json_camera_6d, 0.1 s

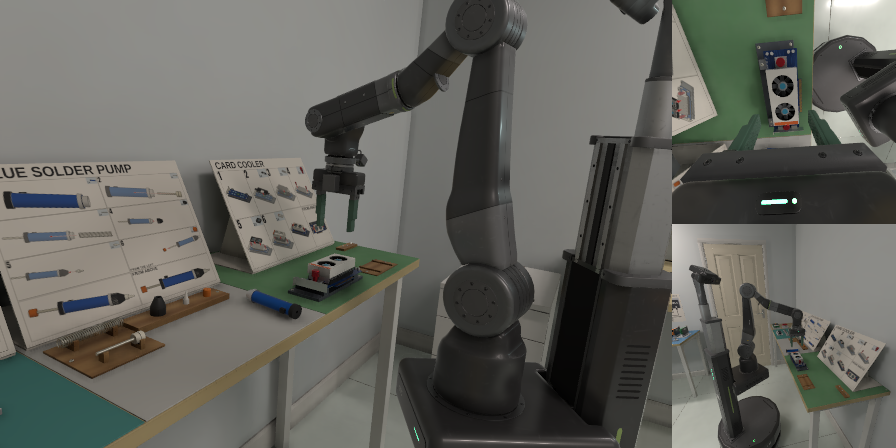R -2 -1 1044, -8 98 19, 87 16 -47, 68. Base. Camera 360, 8 -98 -20
{"arm": {"position": [-0.002, -0.001, 1.044], "rotation": [0.491, -0.132, 0.861, 0.868, 0.163, -0.470], "gripper": 0.068}, "base": [0.000, 0.000, 0.000]}

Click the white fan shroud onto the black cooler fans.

{"done": true}
